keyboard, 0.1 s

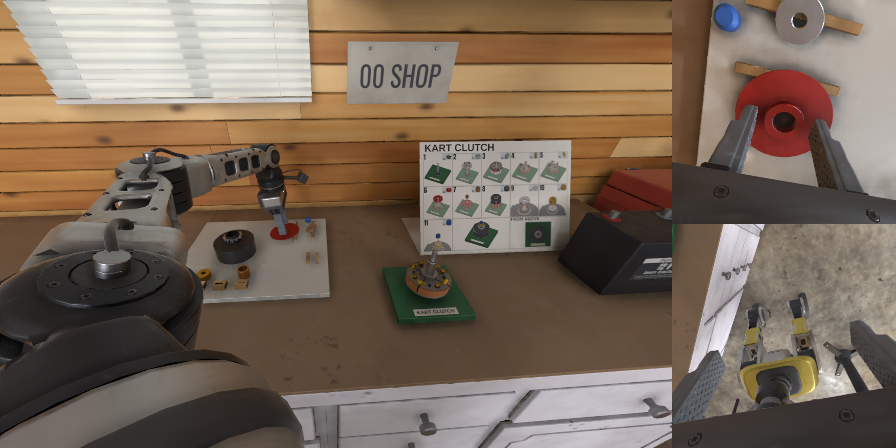R 285 15 15, 0 100 0, 64 0 -77, 110. L -156 409 626, 11 99 1, 8 0 -100, 46. Base. Head 50 33. Camera 449, 0 54 84, 100 0 0

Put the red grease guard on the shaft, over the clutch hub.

L> f1
